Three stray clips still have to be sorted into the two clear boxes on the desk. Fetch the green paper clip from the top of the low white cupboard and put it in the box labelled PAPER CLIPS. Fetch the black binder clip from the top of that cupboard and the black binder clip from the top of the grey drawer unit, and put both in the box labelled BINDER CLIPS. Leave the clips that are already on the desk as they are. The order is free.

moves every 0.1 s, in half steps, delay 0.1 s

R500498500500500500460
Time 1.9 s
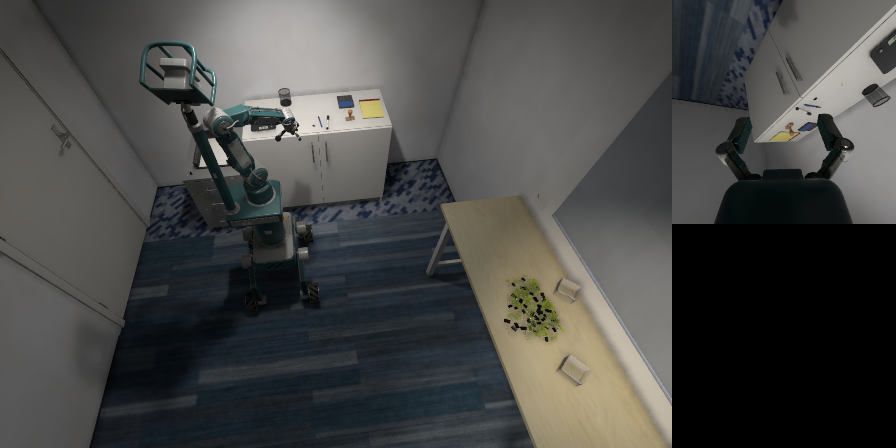C554 R439797616507590543428474564070

R499502510498502500460
R498510526498506502460
R498518542496510504460
R499514532498508502473
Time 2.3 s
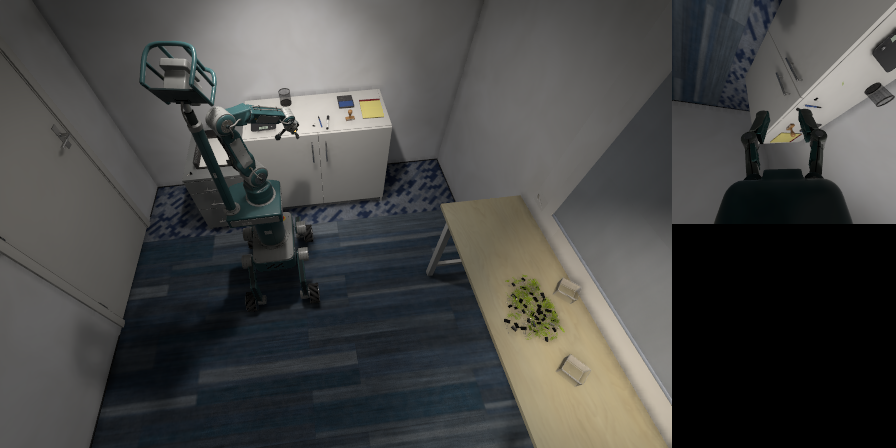C554 R438799622507591541431475568016

hold
hold
hold
hold
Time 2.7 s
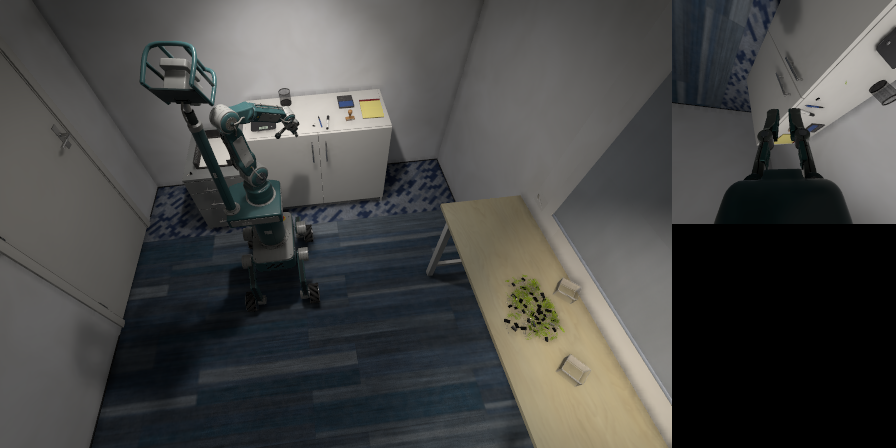C554 R438800623508591542432474568010

hold
R502496498
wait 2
R500496502
R503494512498494500500
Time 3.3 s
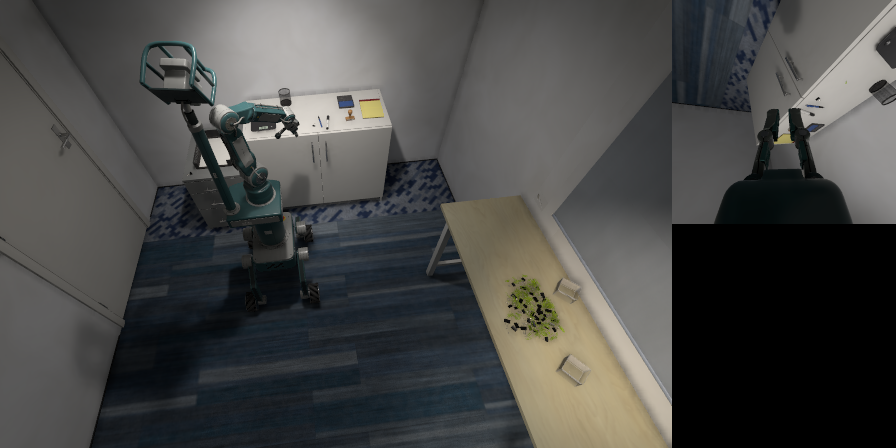C554 R438800623508591542432474568010

R508494523496486498500
R515492541496476494500
R519490555495468492500
R519490561493466493500
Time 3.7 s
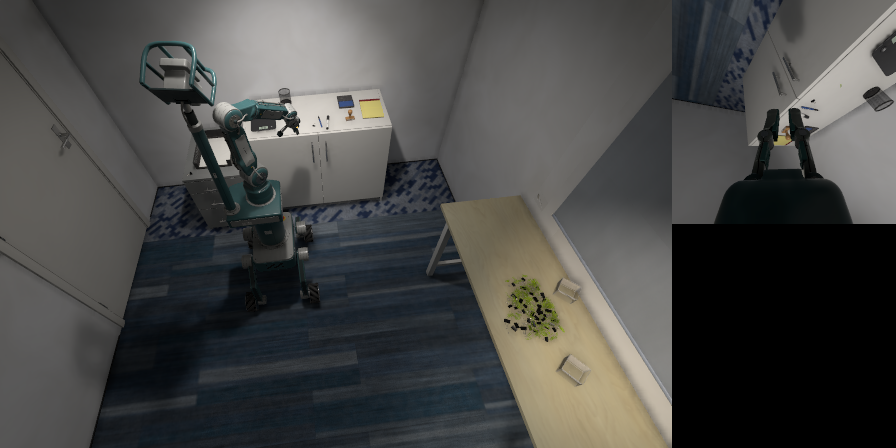C554 R440799628505592540425478562010

R519490563493464493500
R517494565493464493500
R515496565495464492500
R511500565495464492500
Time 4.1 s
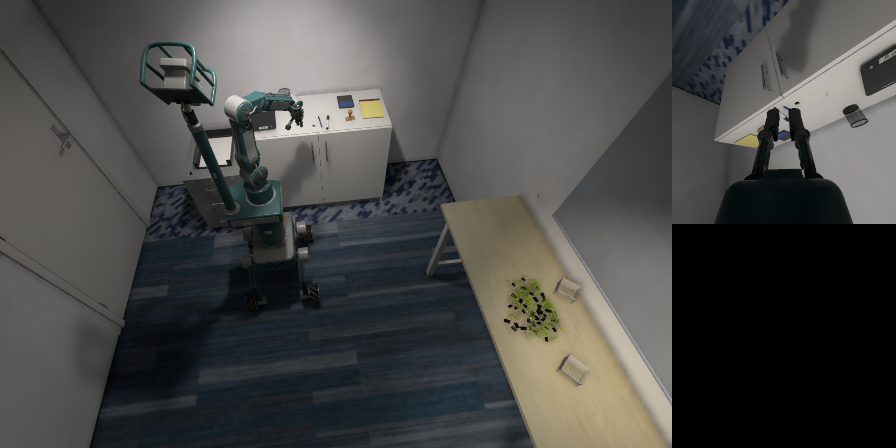C554 R444797644500594535408486537010

R509502563495464492500
R507504564495464492500
R507508564495466492500
R505512566495464492500
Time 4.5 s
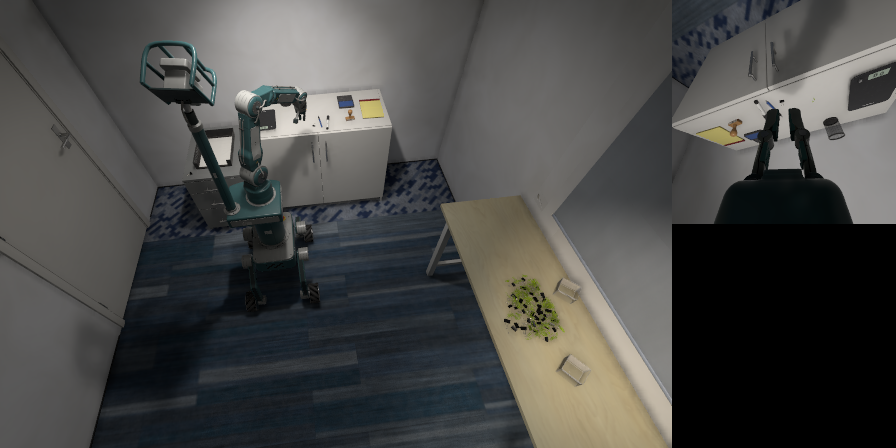C554 R446799659497595530401493511010

R503512564495464492500
R499514562495464492500
R497518562495464492500
R495522563495464492500
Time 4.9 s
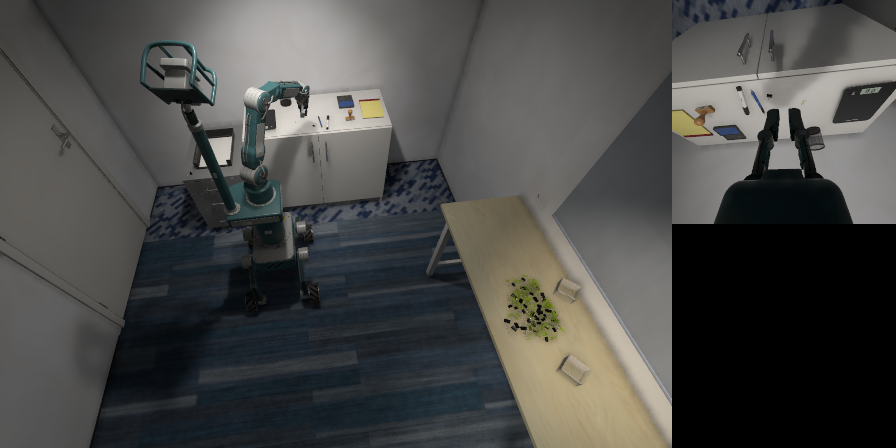C554 R446802674495597525401499483010

R493524561495464492500
R491526559496466494500
R487528557496466494500
R485530557496464494500
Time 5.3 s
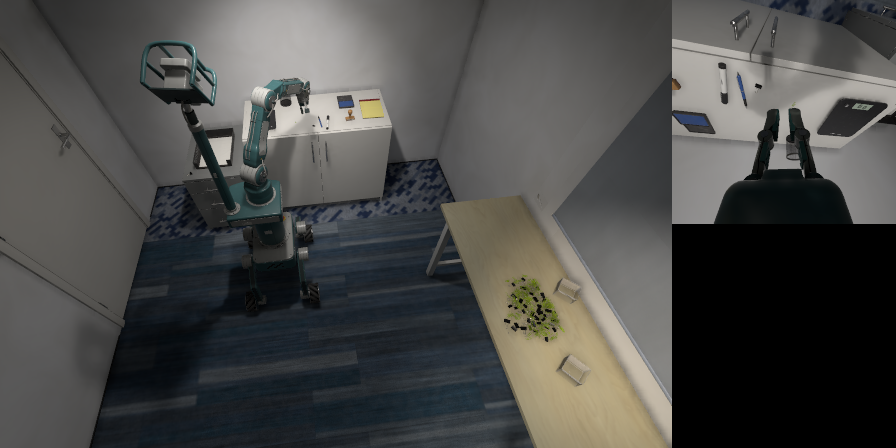C554 R445809688494598519410502457010

R483532556496464494500
R482536554496464494500
R478538552496464494500
R476540548496464494500
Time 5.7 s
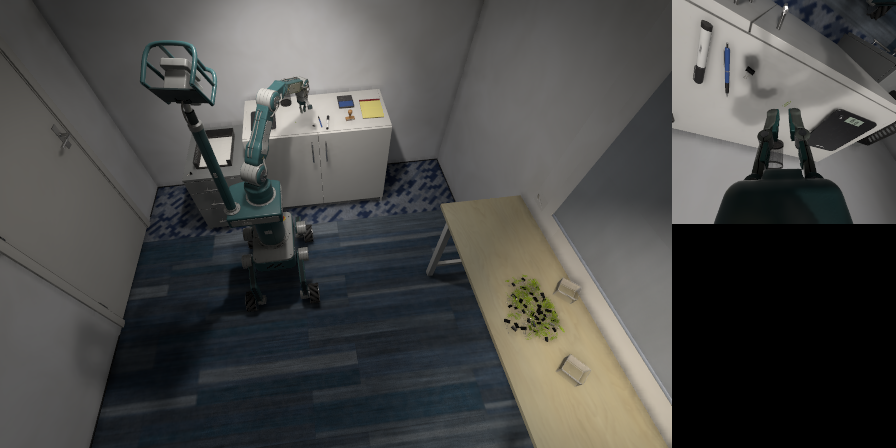C554 R441817700494599513425504434010

R474540546496464494500
R474544544496464494500
R469546543496464494500
R469548541496464494500
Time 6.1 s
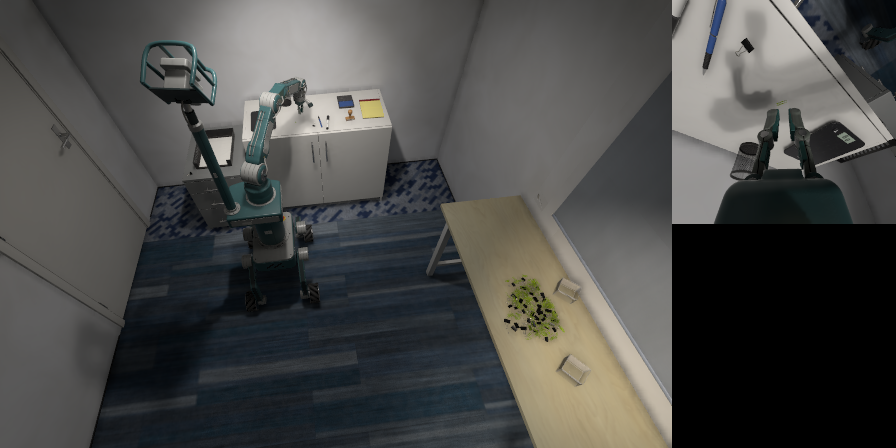C554 R435827711496600507446503416010

R467548537496464496500
R467548533496464496500
R468548527496466494500
R474546520496474496500
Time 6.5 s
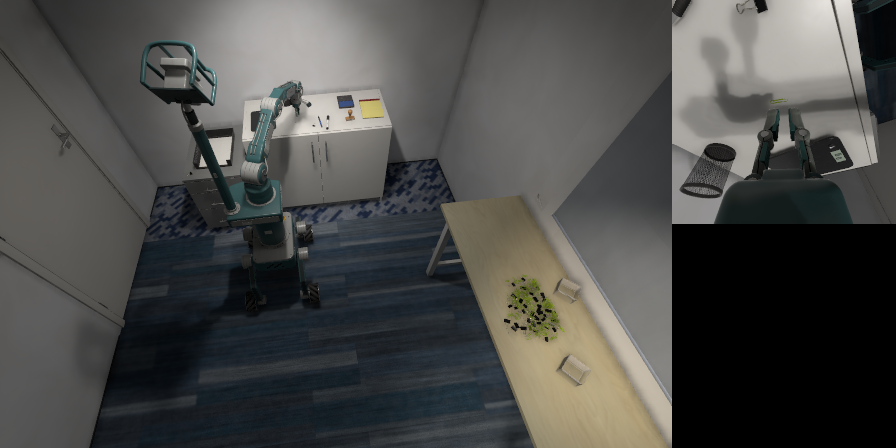C554 R428838719498600502472501404010

R481542514498484498500
R491532507
R496520500500498500500
R500508498
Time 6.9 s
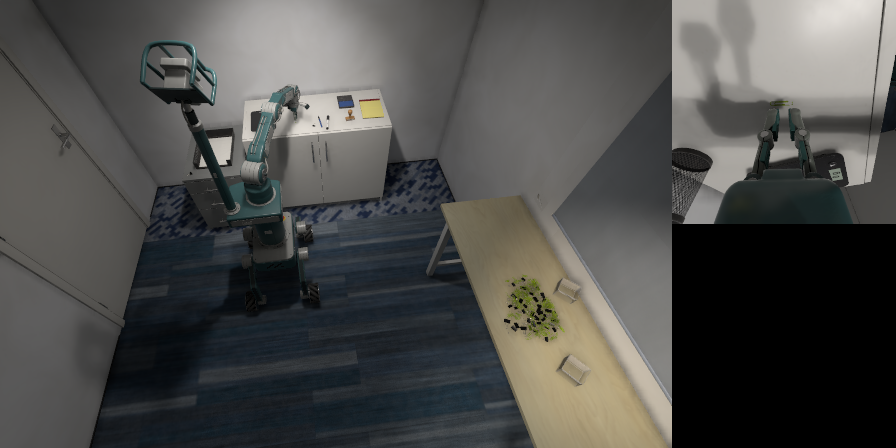C554 R424847722500600500482500402010

hold
hold
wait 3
R500494498
hold
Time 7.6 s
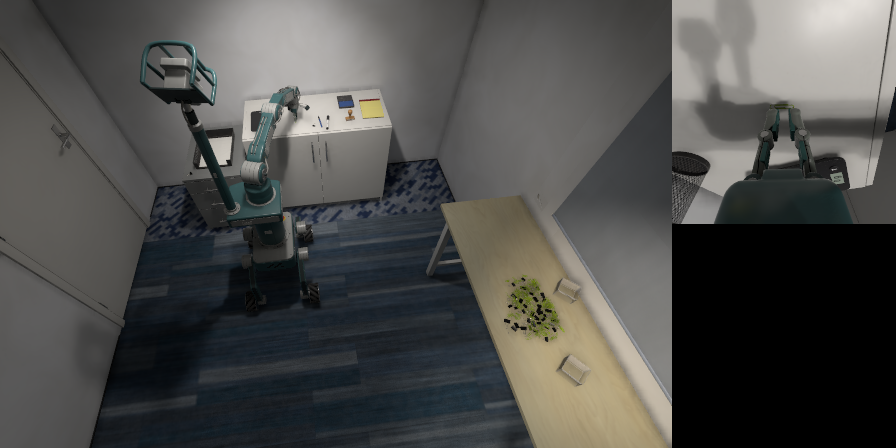C554 R424848722499600499482499402010

hold
hold
R506504496500502500500
R514514495500504500500
R518522497502506498500
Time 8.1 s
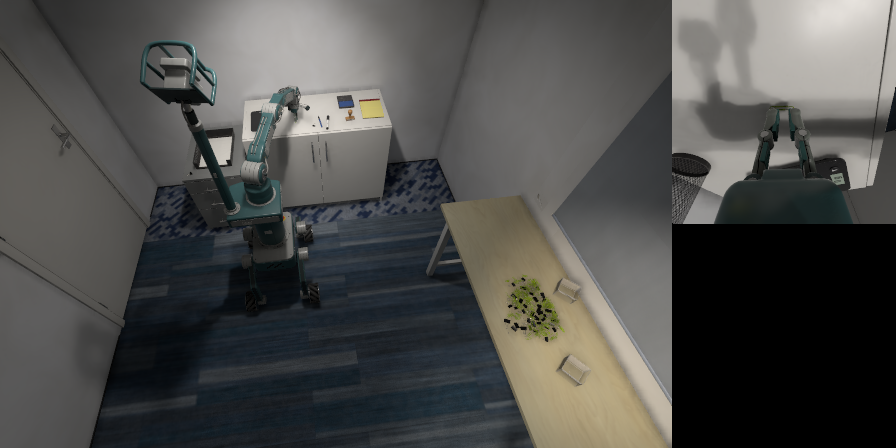C554 R426850722499600499481499402010

R518524498502506498500
R512522497
R504516498500502500500
R500512498
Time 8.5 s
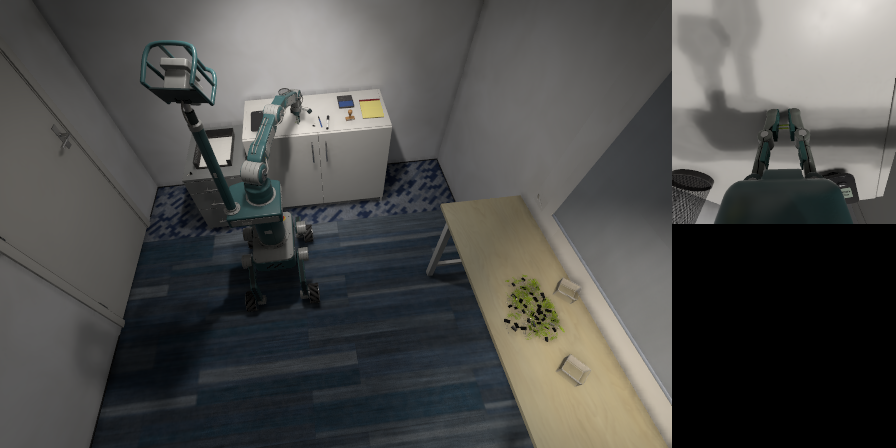C554 R428854722500600500478500403010

R500514496
hold
hold
R496510496
R492508497
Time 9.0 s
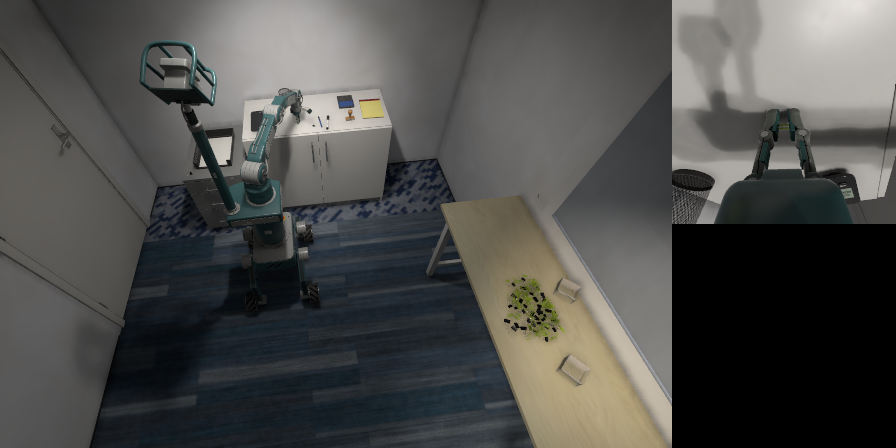C554 R428854722500600501478501403010

R484506499500496500500
R476504502500490502500
R476504504498478502500
R478504504498466500500
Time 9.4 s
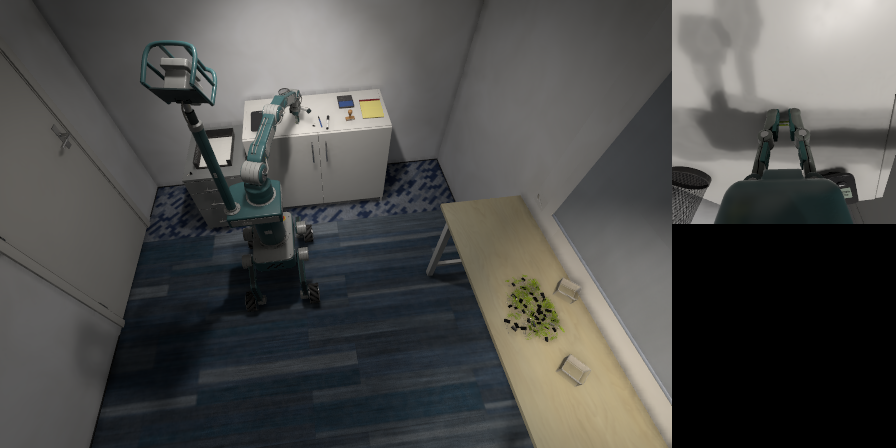C554 R426854723500600501483501401010

R478504502500462500500
R480504500500462502500
R482504498498460502500
R480504498498460500500
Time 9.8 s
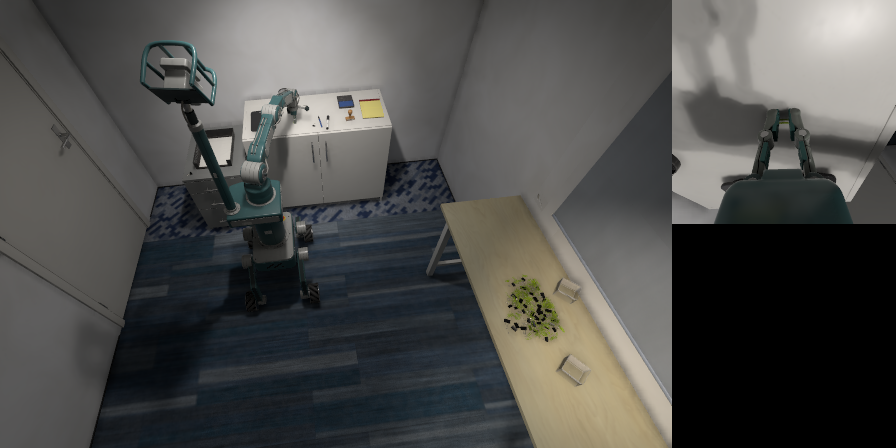C554 R422854724500600501511501401010

R480504496500462500500
R482504496500462500500
R479504494498462500500
R479504494498462502500
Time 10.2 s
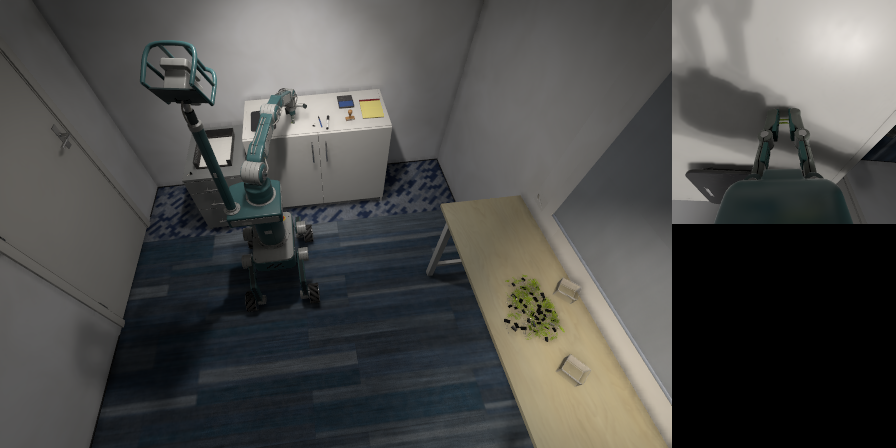C554 R418854724501600501539500408010

R481504492500462502500
R481504490500460500500
R481504488498460500500
R481504488498462502500
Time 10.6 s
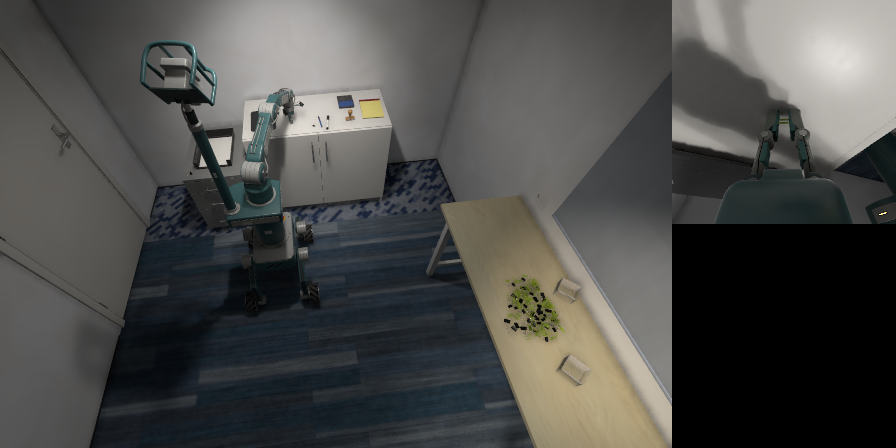C554 R415854723501600501561500421010

R483504487498462500500
R483504485500462500500
R485502485500462502500
R487502483498462500500
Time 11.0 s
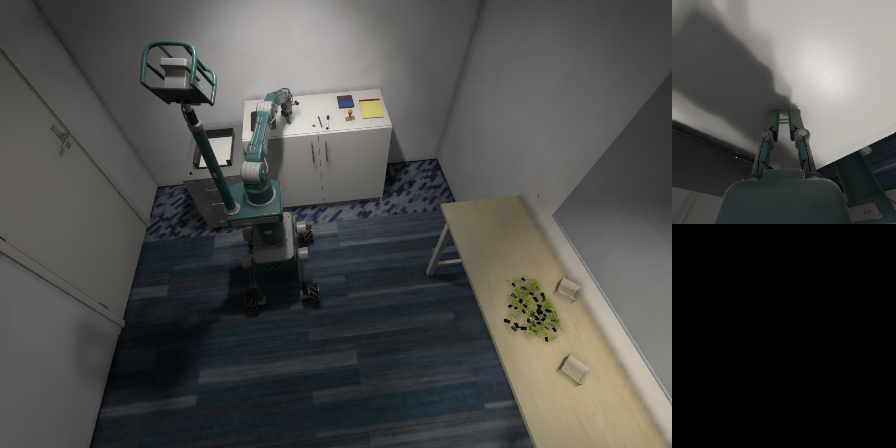C554 R411854720500600501583500444010

R487504483498462500500
R489502483500462500500
R490502481500462502500
R490502481498460502500
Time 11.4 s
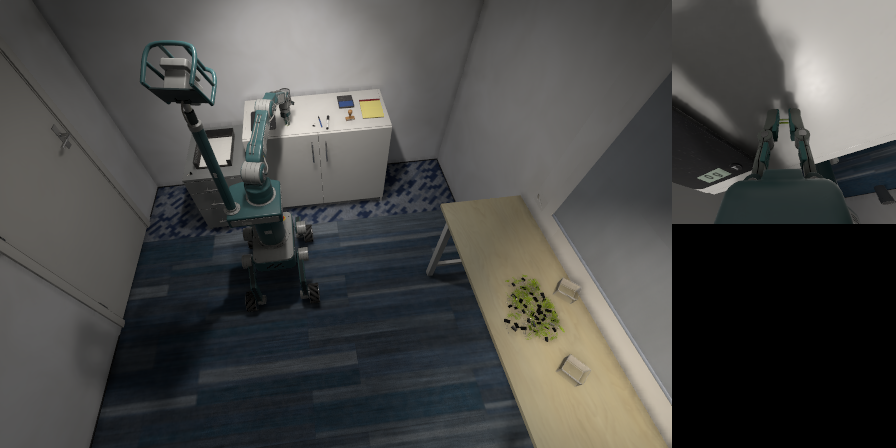C554 R409854717501600501595500470010

R492502481498462500500
R492502481498462500500
R494502480500462500500
R496502478500462500500
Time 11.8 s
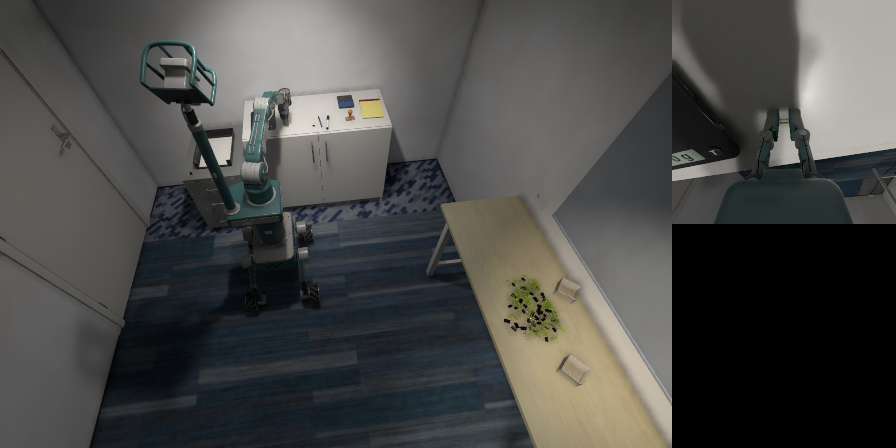C554 R408854714500600500600500495010

R498502474498466500500
R500502472498468500500
R500502472498466500500
R502502476500464500500
